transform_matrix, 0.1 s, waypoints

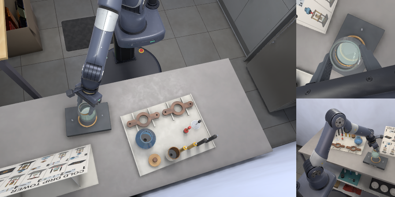R 519 -344 179, 26 -34 -90, -80 -60 -1, 55. Base. Camera 878 -243 1103, -33 19 -92, 28 95 9
matrix: 0.537 -0.802 0.260 0.519 -0.727 -0.597 -0.340 -0.344 0.428 -0.007 -0.904 0.179; gripper: 0.055
base: 0.000 0.000 0.000

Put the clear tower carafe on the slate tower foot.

matrix: 0.525 -0.813 0.251 0.515 -0.738 -0.582 -0.343 -0.366 0.425 -0.005 -0.905 0.155; gripper: 0.045
base: 0.000 0.000 -0.001
